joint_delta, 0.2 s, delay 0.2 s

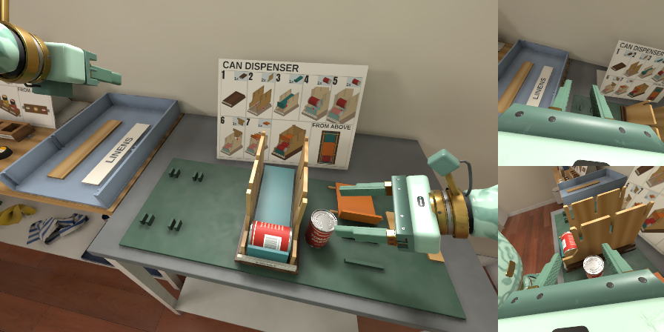R joints 48 65 -48 130 -91 50 -50, 401 -110 174, 15 87 -47, 99 -16 3, 76. L joints 103 86 -73 132 86 -81 75, 503 367 325, 82 1 -57, 1 -100 0, 36. Torso joints 292. Base. Camera 163 16 507, 67 14 -73, 20 -98 0

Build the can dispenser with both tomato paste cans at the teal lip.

R261499608394792424122500 L500500500500500499501500 B500500500
